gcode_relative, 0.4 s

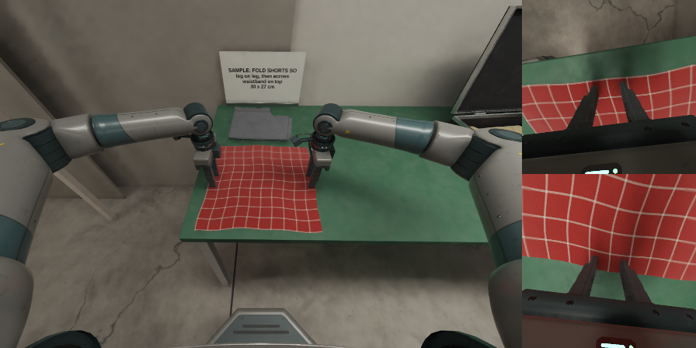R 608 -186 14, 0 0 -100, 100 -2 0, 44. L 611 176 15, 0 0 -100, 100 -2 0, 43. Base. Head 0 49. Camera 135 0 588, 66 0 -75, 0 -100 0

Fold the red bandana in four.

T1 G91 G1 X-0.2 Y0.7 Z-1.1 A0.0 B0.0 C0.0 S41.7
T2 G91 G1 X-0.2 Y0.1 Z-1.2 A0.0 B0.0 C-0.5 S40.4
